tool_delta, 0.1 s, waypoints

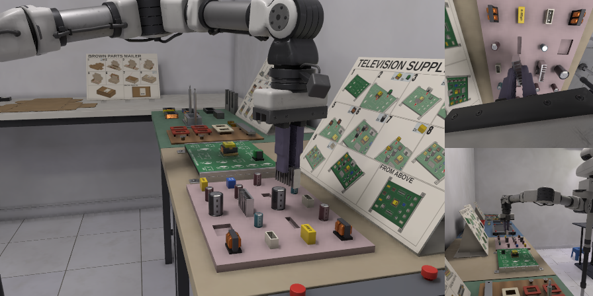R 107 176 579, 0 100 0, -88 0 -47, 12. Base. Camera 279, 0 25 97, 100 0 0

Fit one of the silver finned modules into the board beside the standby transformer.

R403457499500500408488 B500500500
